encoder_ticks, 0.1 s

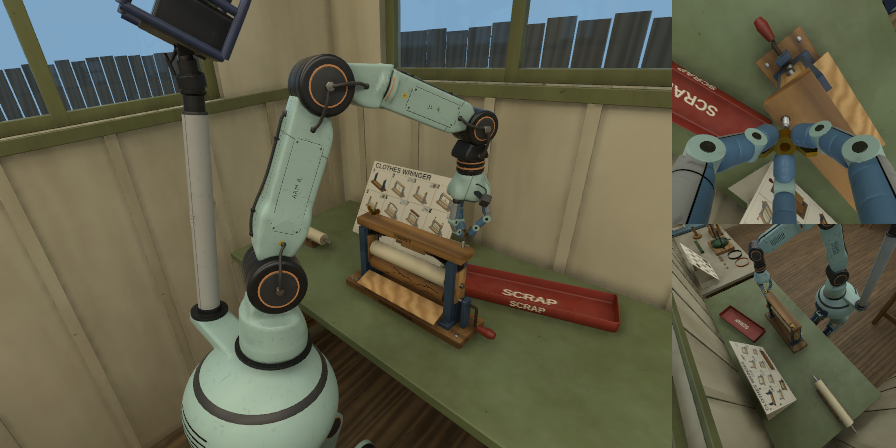R joints 23 7 99 4 64 -137, 402 -170 290, 0 0 -100, -37 93 0, 14, tips 0 -14 147, 13 8 146, -14 8 146. Torso joints 208. Base. Camera -347 -580 740, 57 68 -45, 74 -67 -8
2314,2132,3177,2095,2778,493,14,0,-14,147,13,8,146,-14,8,146,208,0,0,2048

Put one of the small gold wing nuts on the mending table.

2326,2125,3188,2098,2775,507,0,0,-6,143,2,4,141,-4,2,141,208,0,0,2048
